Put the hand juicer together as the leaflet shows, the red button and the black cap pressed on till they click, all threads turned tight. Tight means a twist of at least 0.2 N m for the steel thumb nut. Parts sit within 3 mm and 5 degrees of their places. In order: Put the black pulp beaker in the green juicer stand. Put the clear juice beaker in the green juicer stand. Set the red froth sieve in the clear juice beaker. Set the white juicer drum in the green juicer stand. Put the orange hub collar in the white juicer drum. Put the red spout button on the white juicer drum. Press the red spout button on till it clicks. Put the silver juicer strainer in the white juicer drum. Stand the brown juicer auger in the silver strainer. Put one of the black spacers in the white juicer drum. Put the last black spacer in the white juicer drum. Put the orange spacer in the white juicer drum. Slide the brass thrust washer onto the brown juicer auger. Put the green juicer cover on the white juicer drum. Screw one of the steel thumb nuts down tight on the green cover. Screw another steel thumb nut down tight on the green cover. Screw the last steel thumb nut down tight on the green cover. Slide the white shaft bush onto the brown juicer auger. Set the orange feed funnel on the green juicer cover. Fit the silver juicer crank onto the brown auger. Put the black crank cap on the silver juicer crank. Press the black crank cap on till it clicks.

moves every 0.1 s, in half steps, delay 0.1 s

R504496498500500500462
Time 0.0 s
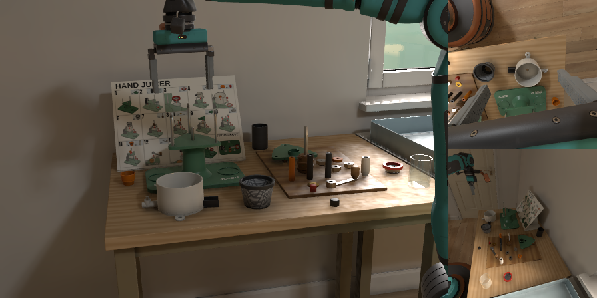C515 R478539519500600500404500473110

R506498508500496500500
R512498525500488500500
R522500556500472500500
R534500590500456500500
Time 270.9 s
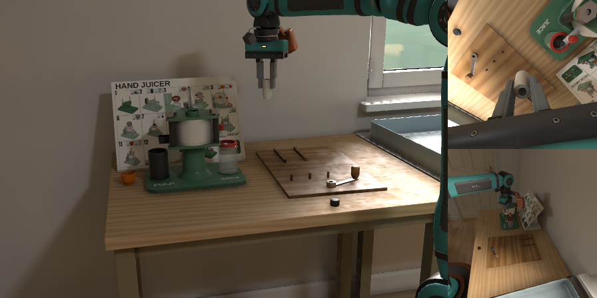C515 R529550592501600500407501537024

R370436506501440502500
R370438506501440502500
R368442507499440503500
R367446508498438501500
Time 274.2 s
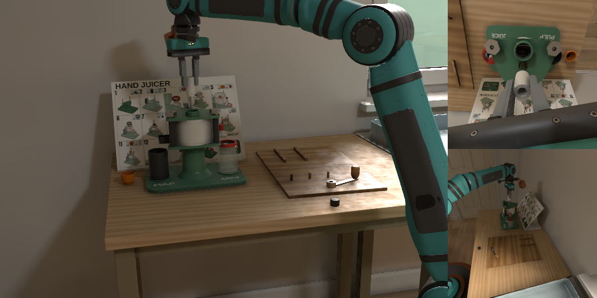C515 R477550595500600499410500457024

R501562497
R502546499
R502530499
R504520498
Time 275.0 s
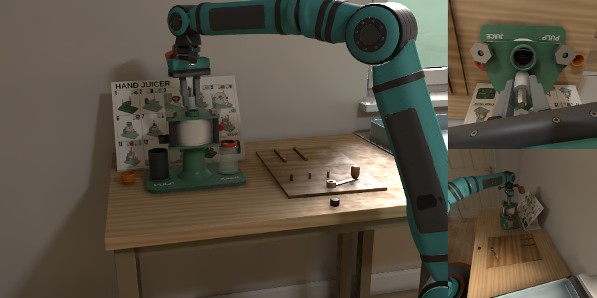C515 R477563595500600500410500457024

hold
hold
R502500499500500500511
hold
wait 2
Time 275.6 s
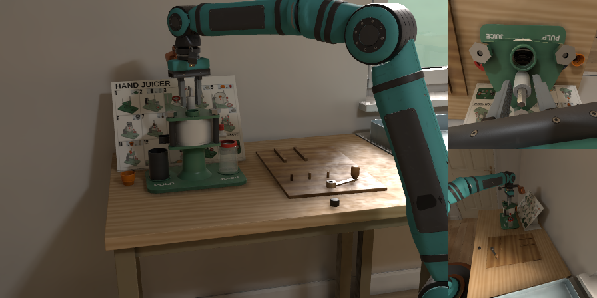C515 R477563595500600500410500457035

R503488496
R504474498
R501446497
R502414499
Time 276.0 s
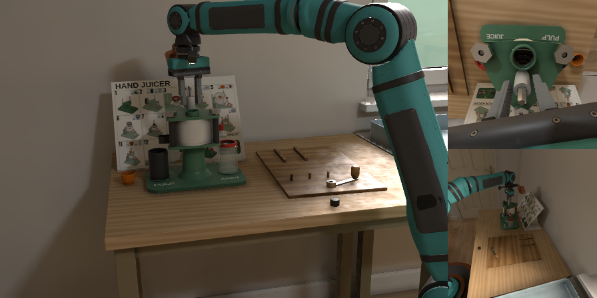C515 R477561595500600500410500457035

R492392497501496502500
R478390495501492502500
R456420492500488500525
R430470489500482500500
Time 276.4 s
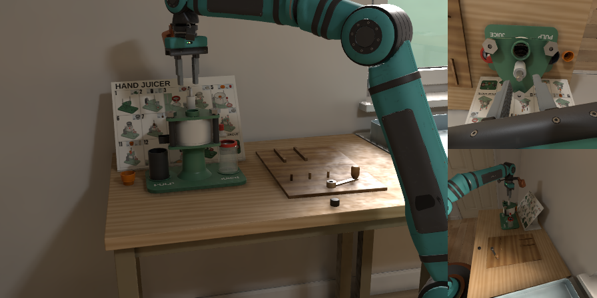C515 R475546595500600500411500455035

R412522486500478500500
R405562485500474500500
R406588485500474500500
R411600485500476500500
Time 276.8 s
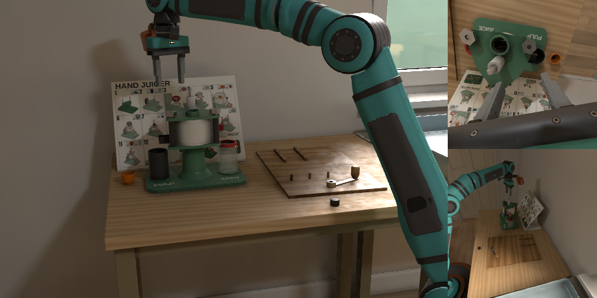C515 R459551593500600500418500443060

R416608487500478500500
R419614487500478500500
R423616488501480502500
R428618488501480502500
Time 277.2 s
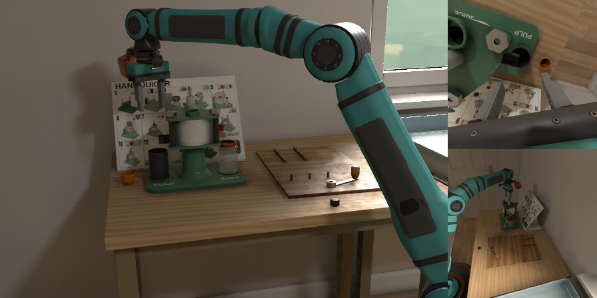C515 R447567591501600500424501435060

R430618487501482502500
R433622490498482501500
R438622490498484501500
R445622491500484500500
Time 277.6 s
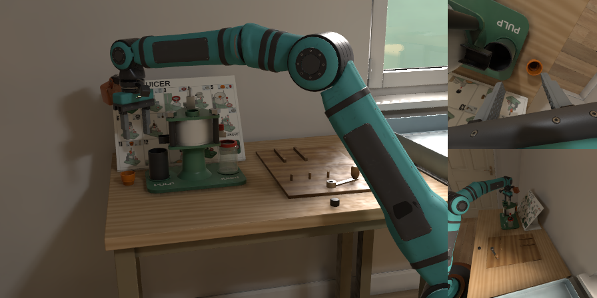C515 R436586590501600500432500427060

R458608491501488502500
R473586495
R488554497
hold
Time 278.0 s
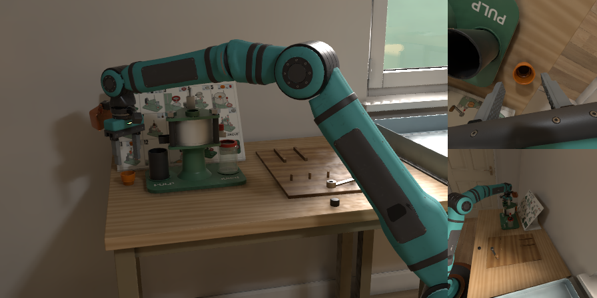C515 R429603589500600500436500423060

hold
hold
hold
R502508499
R502520499
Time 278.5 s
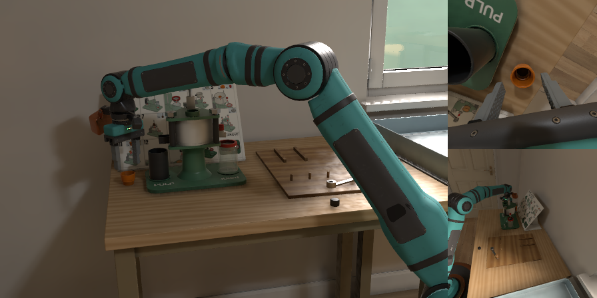C515 R428606589500600500436500423060

R499536498
R499546498
R501542497
R502532499
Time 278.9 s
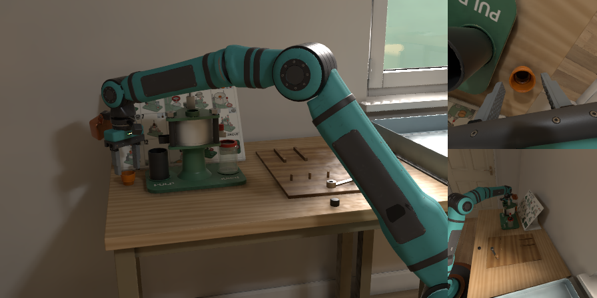C515 R428611589500600500436500423060

hold
hold
R502500499
R502498499500500500476
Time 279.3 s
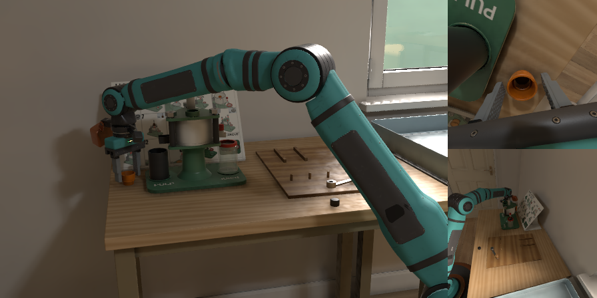C515 R428615589500600500436500423060

hold
hold
hold
R502494499
R502480499500500500493
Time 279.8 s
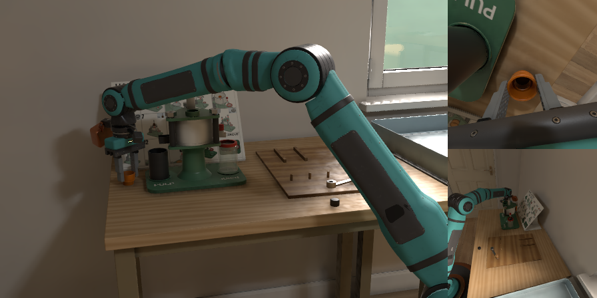C515 R428616589500600500436500423042

R504458498
R508422498
R517390499500502500500
R532368498500504500500
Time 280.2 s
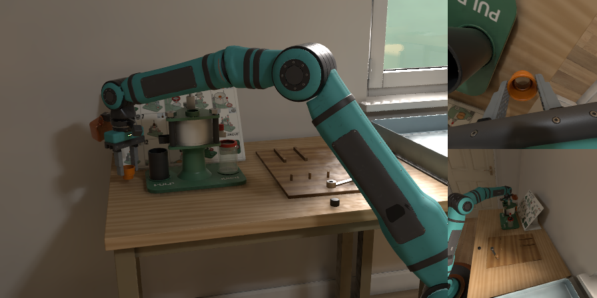C515 R428609589500600500436500423042

R545360497500506500500
R556358496500508500500
R562358495500508500500
R569362496500510500500
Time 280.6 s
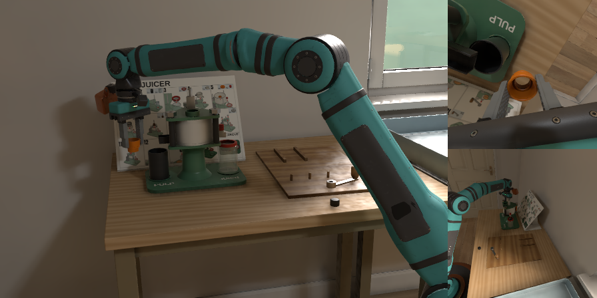C515 R435587588500600500434500425042

R573364494500510500500
R577366495500512500500
R579366494500512500500
R586372495500512500500
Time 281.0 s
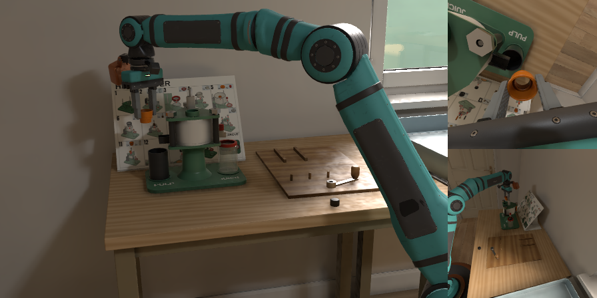C515 R446566588500600500430500429042

R595380495500512500500
R608394493500516500500
R618414493500518500500
R620456492499518498500
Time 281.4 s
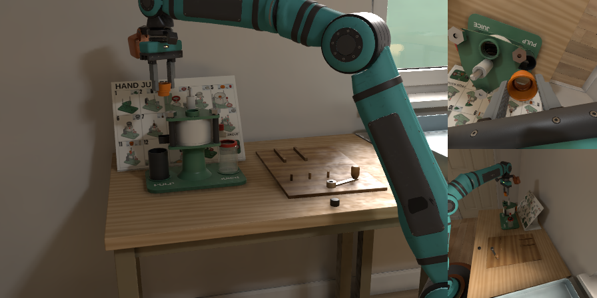C515 R461548587499600500424499435042

R612498494499516498500
R579532494
R547544497502506499500
R521534497
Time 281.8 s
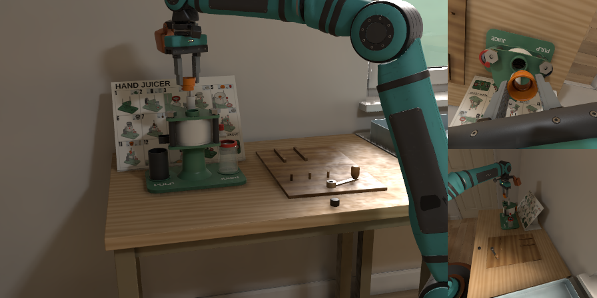C515 R478548586500600499419500441042

R510518498
hold
hold
hold
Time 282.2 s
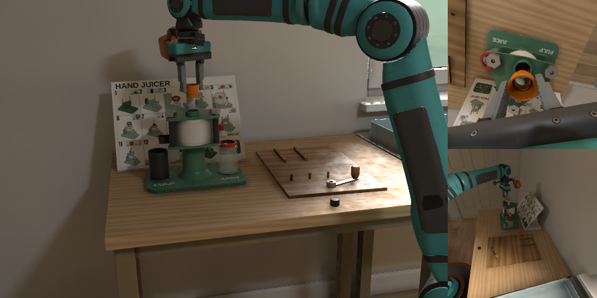C515 R478551586500600500419500442042

hold
R501508497
R501520497
R501538497
R503548496
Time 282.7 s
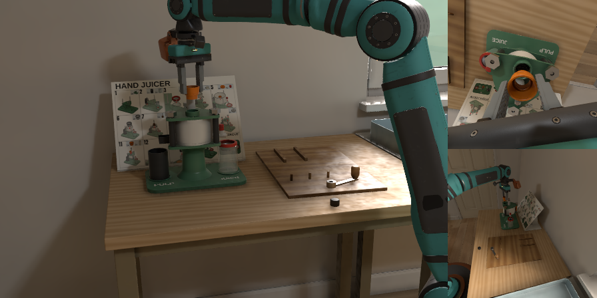C515 R478554586500600500419500442042

R504544498
R504532498
R504522498
R502518499
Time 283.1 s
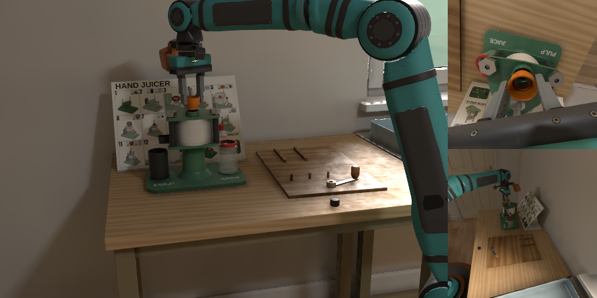C515 R478560586500600500419500442042

R502518499
R502516499
hold
hold
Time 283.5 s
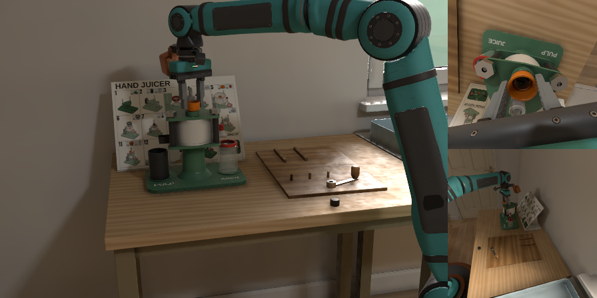C515 R478563586500600500419500442042

hold
R503498496
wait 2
R502496499500500500512
hold
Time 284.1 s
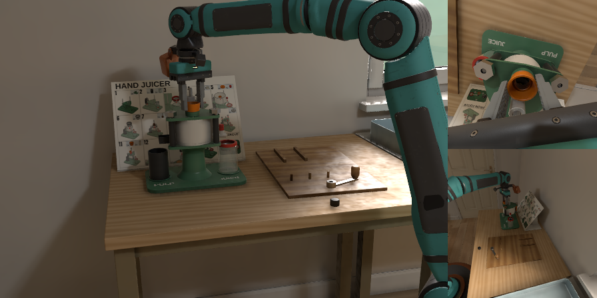C515 R478564586500600500419500442043

hold
hold
R504488498
R504472498
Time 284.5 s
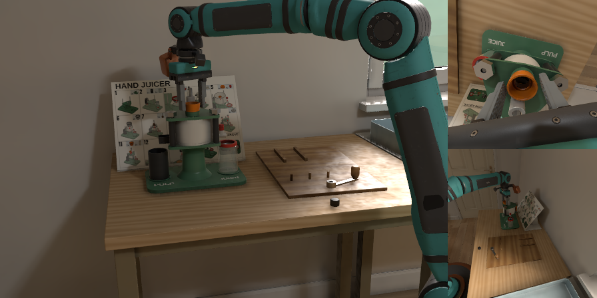C515 R478564586500600500419500442054

R512454497
R526438494
R556446487500500500486
R590472480
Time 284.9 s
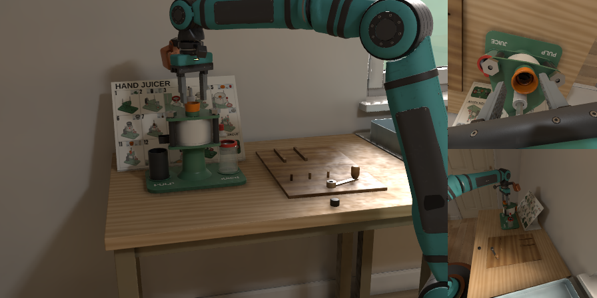C515 R480557586500600500419500442054

R618504473
R634528470
R638540468
R639548467
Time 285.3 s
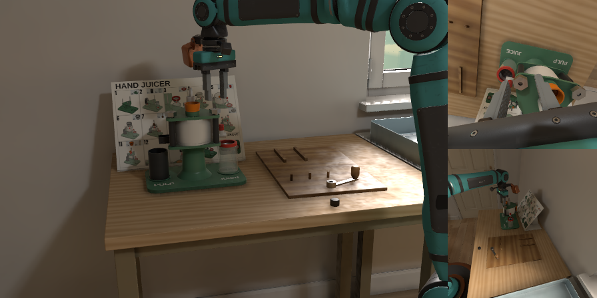C515 R498558582500600500419500442040

R638552468
R638556468
R636560469
R632564471
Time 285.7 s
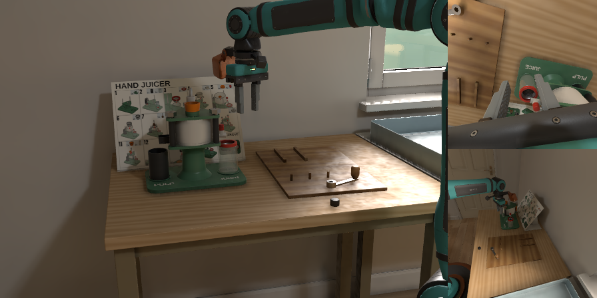C515 R519566577500600500419500442040

R629570470
R628572471
R628576471
R626578471
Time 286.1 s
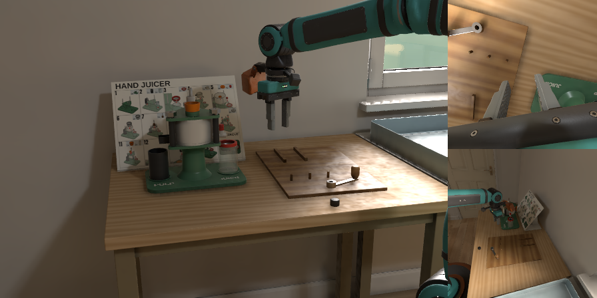C515 R540578572500600500419500442040

R623582470
R620584472
R615588472
R608592476
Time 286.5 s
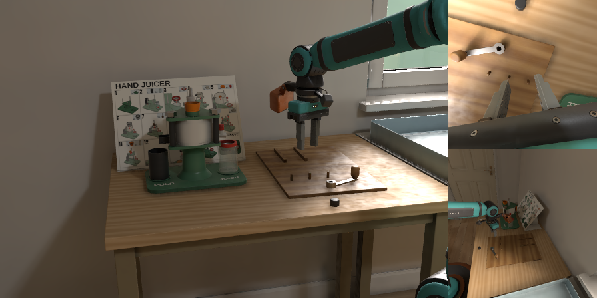C515 R561593568500600500419500442040

R587588479
R558576486
R531554492
R514530496
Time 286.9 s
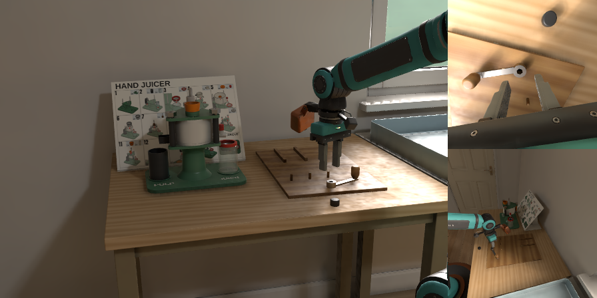C515 R572605565500600500419500442040

hold
hold
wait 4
R497500499
hold
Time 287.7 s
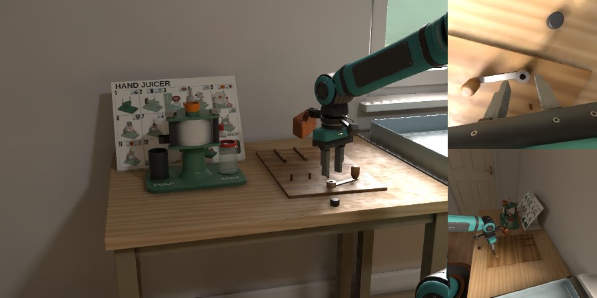C515 R573608565500600500419500442040

hold
hold
hold
R502506499
R502516499500502500500
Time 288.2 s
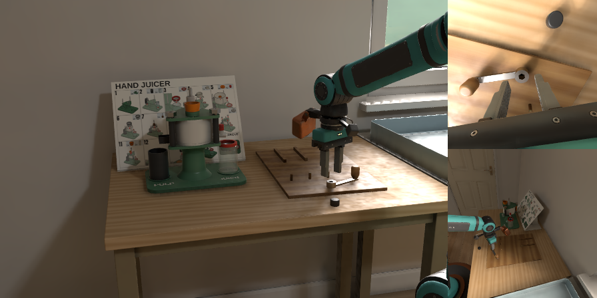C515 R573608565500600500419500442040

R502530499
R501538497
R503536496
R501528497
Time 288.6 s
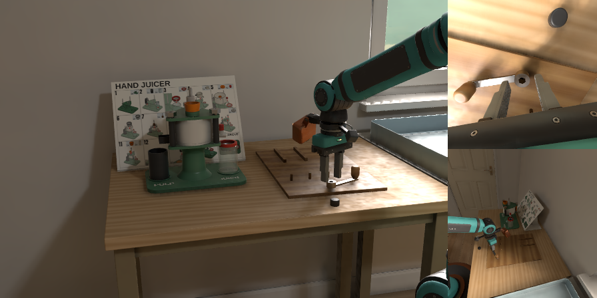C515 R573613565500600500418500442040

R502516499
hold
hold
hold
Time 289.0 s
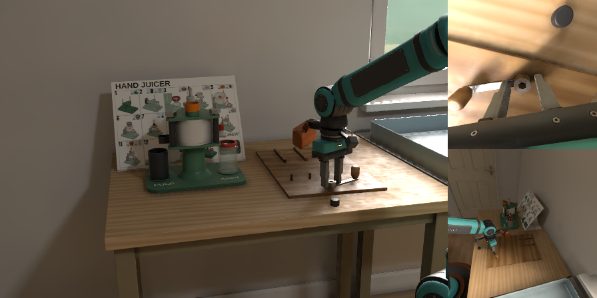C515 R573616565500600500418500442040

R501500497500500500476
hold
hold
R500498500
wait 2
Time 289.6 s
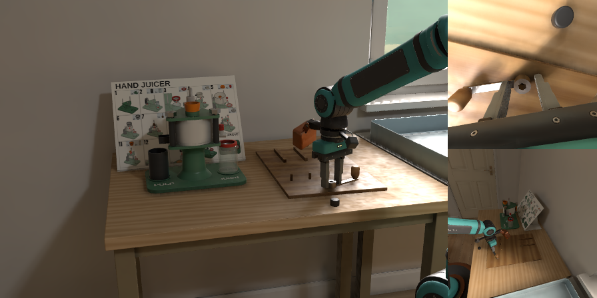C515 R573616565500600500418500442039

hold
hold
R501488497
R501472497
R489446501
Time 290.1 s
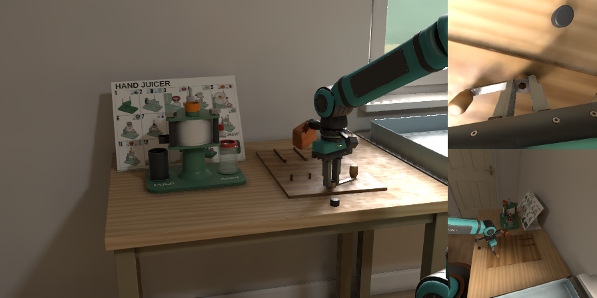C515 R573616565500600500418500442023

R472418507500504500500
R448396516500506500500
R428388521500508500500
R413388526500508500500
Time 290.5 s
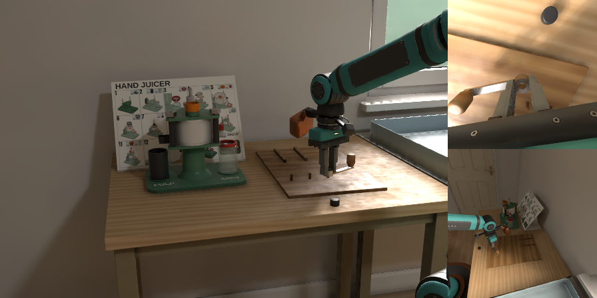C515 R568603567500600500417500444023

R403392528500510500500
R399394530500510500500
R397396531501512502500
R396398532501512502500
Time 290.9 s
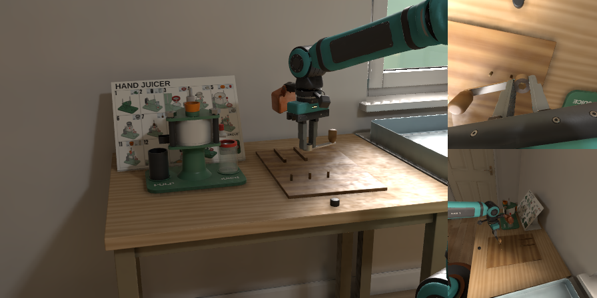C515 R555588571501600500415501448023

R395400530501512502500
R393402531500512500500
R391404532500512500500
R389406532498512501500
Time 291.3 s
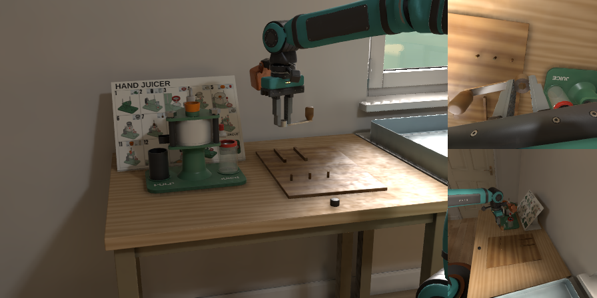C515 R536570577500600500411501454023

R388408535498512501500
R386412534500512500500
R384414535500512500500
R381418534501512502500
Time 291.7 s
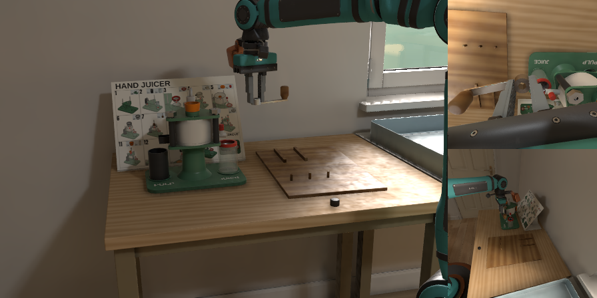C515 R520558582500600500408500460023

R380422537501512502500
R378426538501512502500
R377430538500514500500
R376440537500514500500
